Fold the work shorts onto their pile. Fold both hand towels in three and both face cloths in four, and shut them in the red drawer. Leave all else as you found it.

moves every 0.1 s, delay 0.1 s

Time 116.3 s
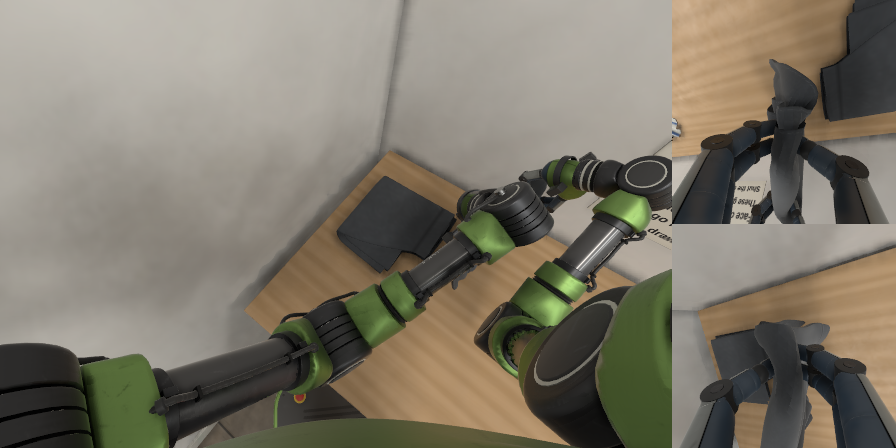C560 R609657359492595529571526435005t500491642i512513645m488514646e575649275 L574657331534594506450513586006t500510642i512488645m488487645e493634270 E495560

R469501513503489498500 L485501496495490492500
R471501513503489497500 L485501498495490492500
R472501513503489497500 L485502500495490492500
R474502514502491498500 L486503503496492494500
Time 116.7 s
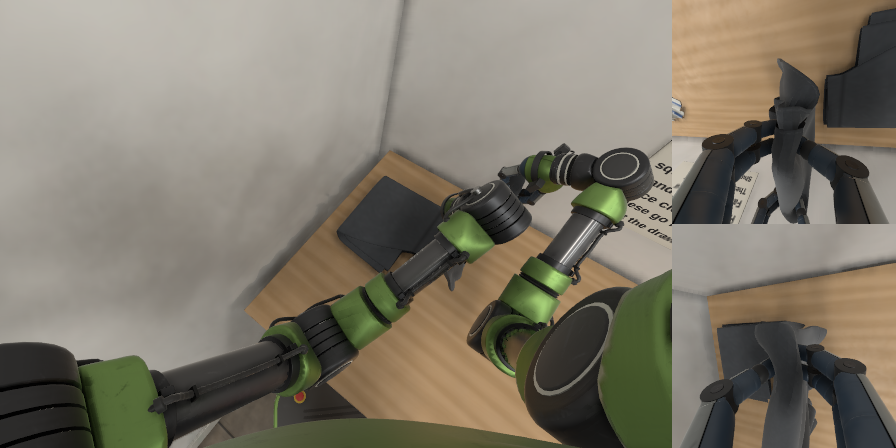C560 R599658364491595531580526445005t500491642i512513645m488513646e572650276 L569658330542590505442523578006t500510642i512488645m488487645e488637270 E495560

R476504515501493498500 L486504506496494497500
R478507515 L485507508497496501500
R478510515499497499500 L484510510498497503500
R479514514 L482514512499498504500
